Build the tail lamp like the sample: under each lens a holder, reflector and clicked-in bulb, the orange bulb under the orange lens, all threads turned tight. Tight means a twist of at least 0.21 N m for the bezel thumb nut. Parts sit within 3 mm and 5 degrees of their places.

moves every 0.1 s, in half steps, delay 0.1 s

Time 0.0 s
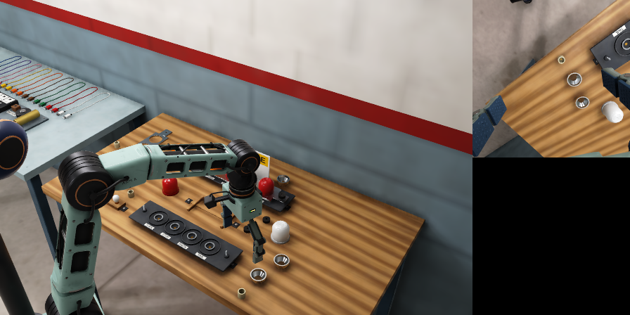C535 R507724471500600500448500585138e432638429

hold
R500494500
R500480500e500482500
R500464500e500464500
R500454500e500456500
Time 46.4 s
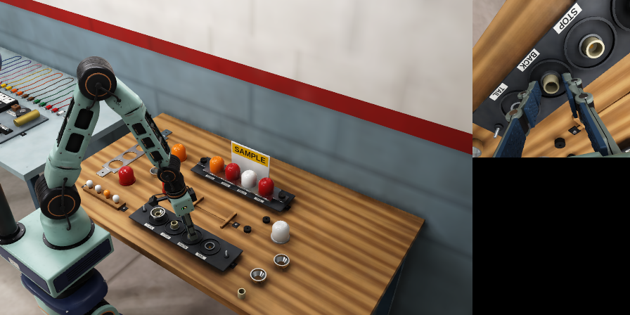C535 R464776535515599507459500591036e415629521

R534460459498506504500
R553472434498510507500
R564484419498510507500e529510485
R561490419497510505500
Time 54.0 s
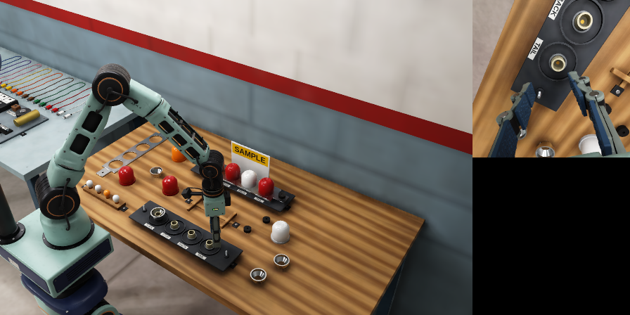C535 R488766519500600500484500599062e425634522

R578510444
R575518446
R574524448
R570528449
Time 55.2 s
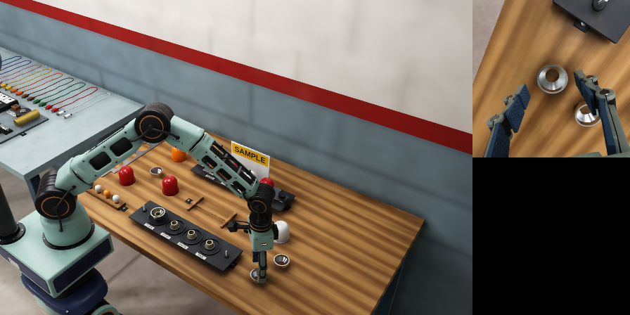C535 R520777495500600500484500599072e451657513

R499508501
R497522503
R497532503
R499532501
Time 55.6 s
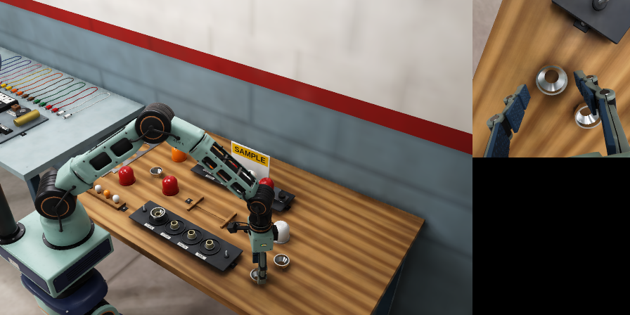C535 R520780496500600500484500599072e452658513

R500522500
R500512500
hold
hold
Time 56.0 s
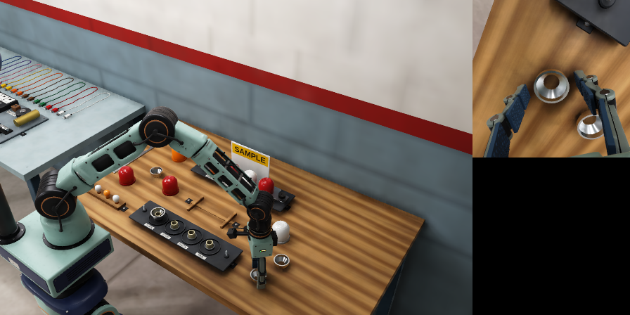C535 R520784496500600500484500599073e453660513

R500500500500500500475
hold
hold
hold
hold
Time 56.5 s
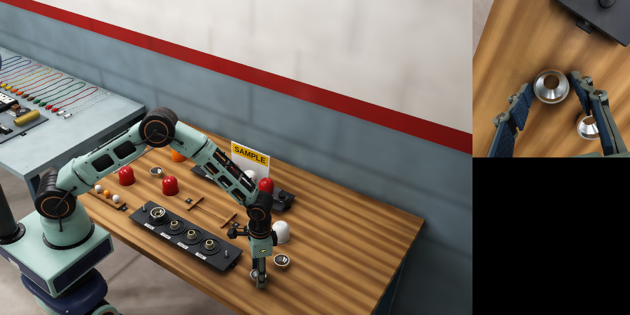C535 R520784496500600500484500599049e453660513

hold
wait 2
R499474501
R494450505
R478432517
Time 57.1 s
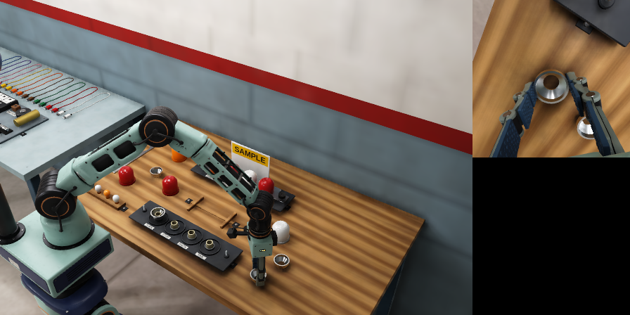C535 R520780496500600500484500599049e451657513

R459432529
R442440541
R432458550
R426476552
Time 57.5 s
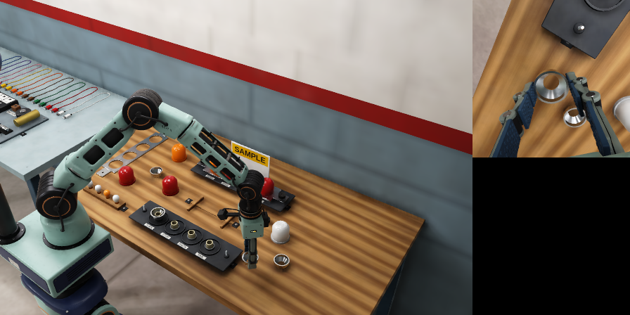C535 R512768502501600500484500599049e442646516

R425486554
R422496556
R423504555
R431512548
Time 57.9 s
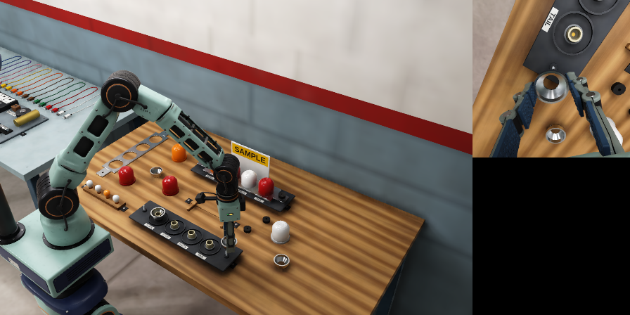C535 R495765514501600500484500599049e429637521

R442516541
R459520529
R475520517
R487514509
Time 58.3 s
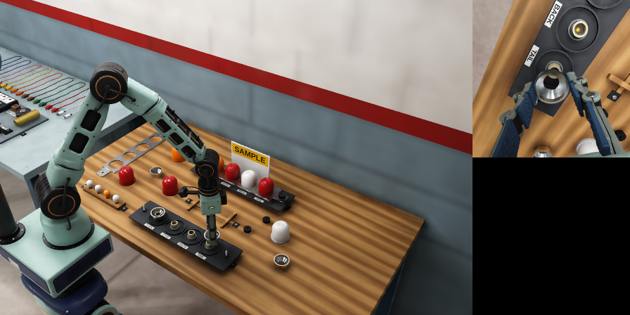C535 R482768523501600500484500599049e422633524

hold
hold
hold
R500506500
R500510500
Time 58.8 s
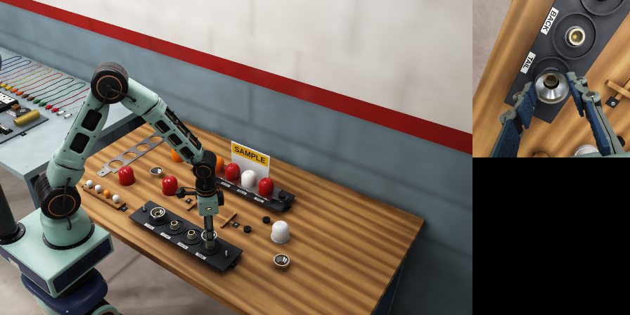C535 R481770524500600500484500599049e423634524

R501514499
R501518499
R500520500
R500518500
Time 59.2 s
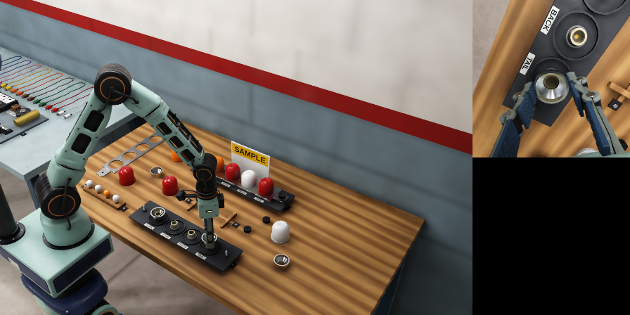C535 R481773524500600500484500599049e425635525

R500514500
R500510500
R500506500
hold
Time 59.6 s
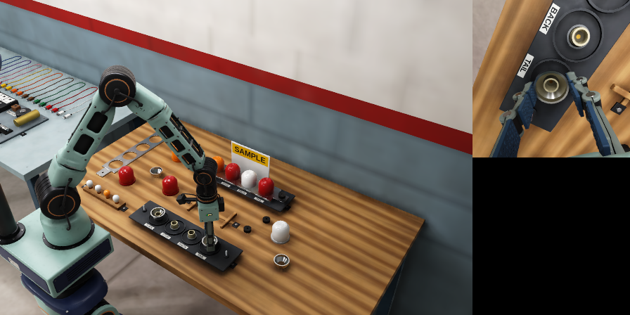C535 R481776524500600500484500599049e427637525

hold
R500500500
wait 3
R500500500500500500514
hold
hold
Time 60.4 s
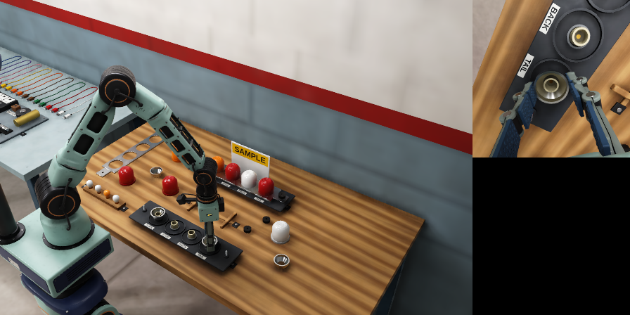C535 R481776524500600500484500599051e427637525

hold
R503492500500500500509
R509470498
R527456495
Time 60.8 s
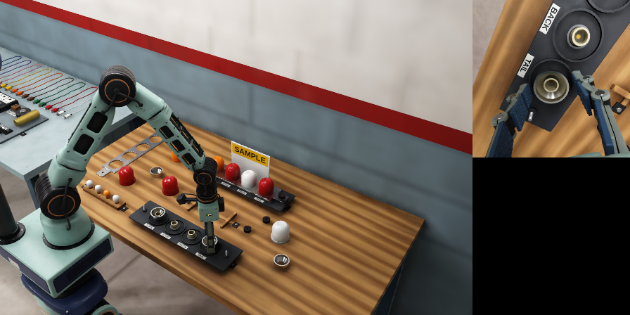C535 R481775524500600500484500599069e427636525

R562462485
R591478478
R603488475
R605492476
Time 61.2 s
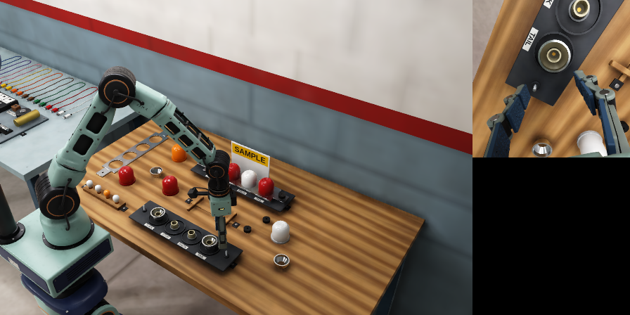C535 R493767521500600500484500599072e429638524

R602498476
R605504476
R605510476
R599518476
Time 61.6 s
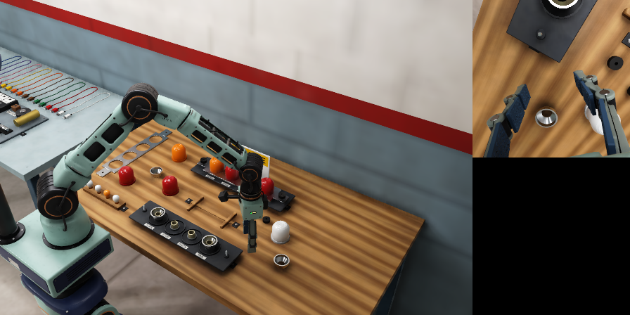C535 R519767515499600500484500599072e447653521

R592526477
R576534483
R549540489
R527536495
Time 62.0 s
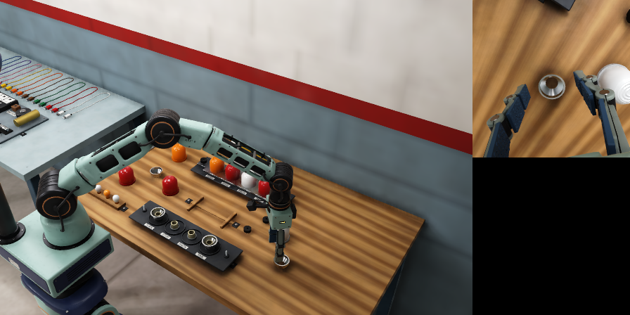C535 R537773511499600500484500599072e458670517

R511518498
R503504500
hold
hold
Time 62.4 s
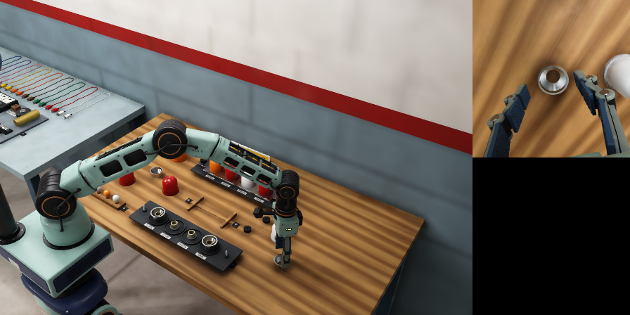C535 R539777510500600500484500599072e459672517

R500514503
R500530506
R500534506
R501526501
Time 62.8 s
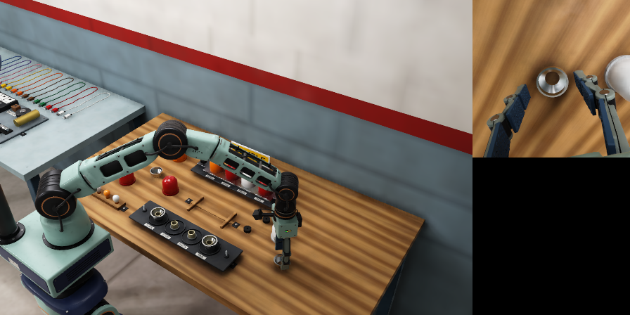C535 R539780511500600500484500599072e460674517

R500516500
R500506500
hold
R500500500500500500475
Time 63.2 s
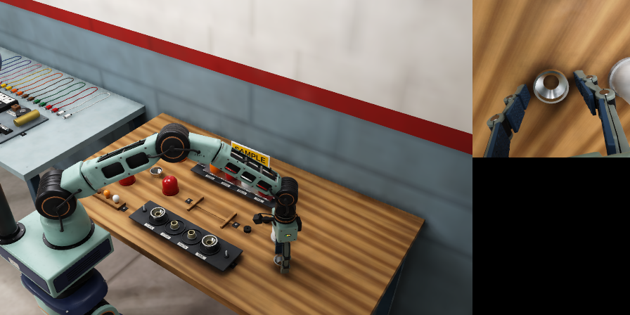C535 R539784511500600500484500599072e461676517

hold
hold
hold
hold
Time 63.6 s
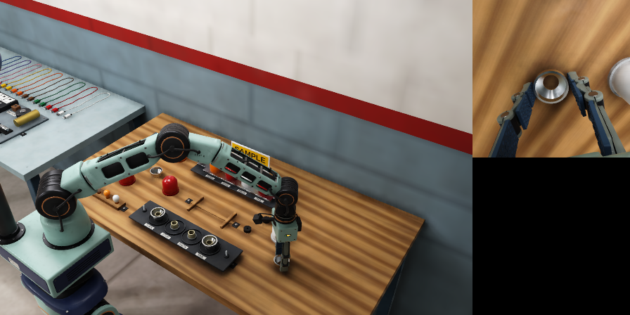C535 R539784511500600500484500599050e461676517

hold
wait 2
R493474501
R483450505
R457438514500496500500
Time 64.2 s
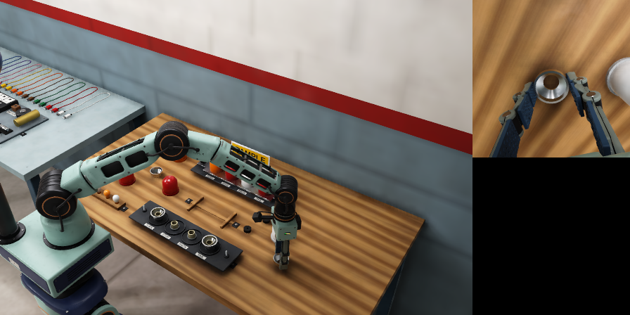C535 R538778511500600500484500599050e458671518

R431444524
R416452529499496501500
R409462530499496501500
R405470531499496501500
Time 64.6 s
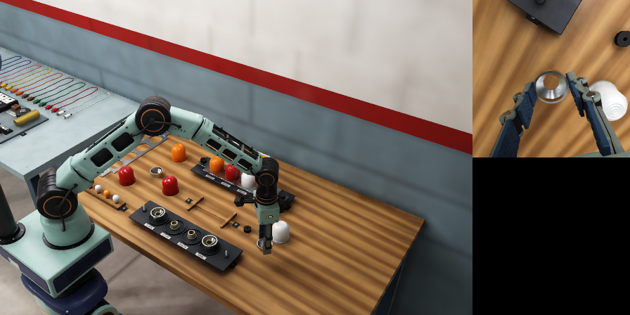C535 R523769516500600500481500598050e449656521

R403476533500496503500
R404482534500494503500
R403488533
R400492532501496501500
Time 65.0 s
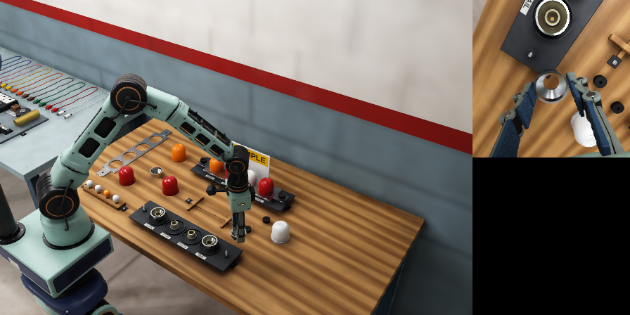C535 R499764524500600499477501597050e430639524

R400494532501494501500
R403498533
R403506533500496503500
R413512529500496503500
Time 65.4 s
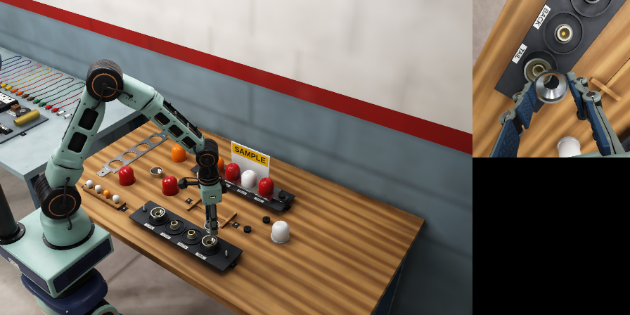C535 R480763530501600500474500597050e420632524

R426518525500496503500
R449526518
R471528510500498500500
R487518503
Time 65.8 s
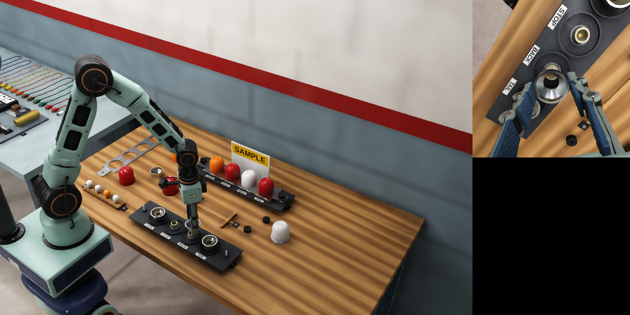C535 R466768535500600500472500596050e413629525

hold
hold
R500500500
hold
R500506500
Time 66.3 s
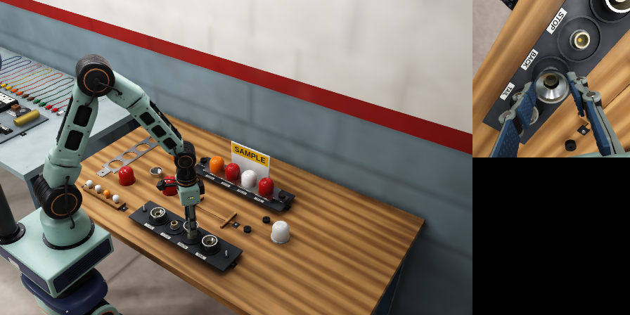C535 R465770535500600500472500596050e413629525

R500510500
R501514499
R499516499
R499518499
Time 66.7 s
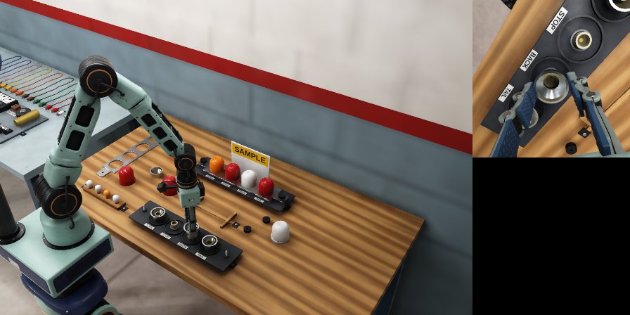C535 R465772535500600500472500596050e415630526

R500518500
R500516500
R500512500
hold
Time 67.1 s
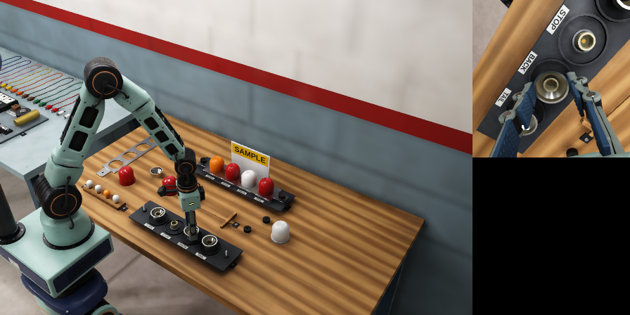C535 R465776535500600500472500596050e418632527

hold
R500500500
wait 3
R500500500500500500513
hold
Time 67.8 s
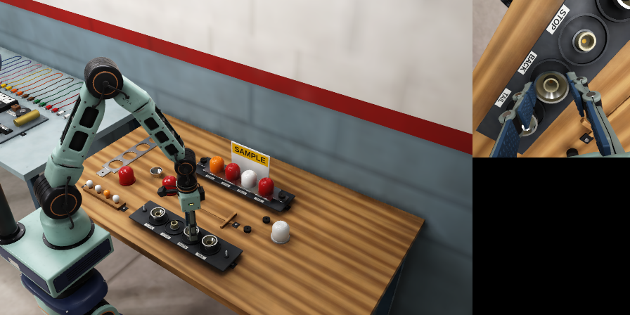C535 R465776535500600500472500596050e418632527

hold
hold
R500492503
R495470510
